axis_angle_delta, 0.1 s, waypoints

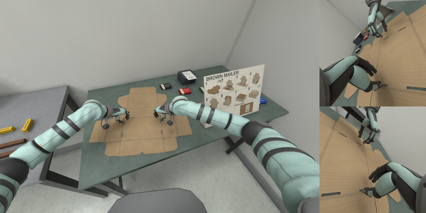R 536 -50 44, 6 5 -100, 66 74 8, 25, tips 13 21 105, 18 58 105, 3 58 105. L 539 156 46, 6 -5 -100, -63 77 -8, 24, tips 13 -21 104, 18 -57 105, 4 -58 105. Base. Head -5 42. Camera 131 -7 591, 67 -7 -74, -9 -100 1

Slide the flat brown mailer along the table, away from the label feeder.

right position: 0.5 0.6 -1.1; rotation: -0.83 0.54 -0.14 3.4; gripper: 2.5; thumb: 0.0 0.0 0.0; index: 0.0 0.0 0.0; middle: 0.0 0.0 0.1
left position: 0.4 -0.9 -1.1; rotation: 0.74 0.37 0.56 3.5; gripper: 2.4; thumb: 0.0 0.0 0.0; index: 0.0 -0.1 0.0; middle: 0.0 0.0 0.1
base: 0.0 0.0 0.0
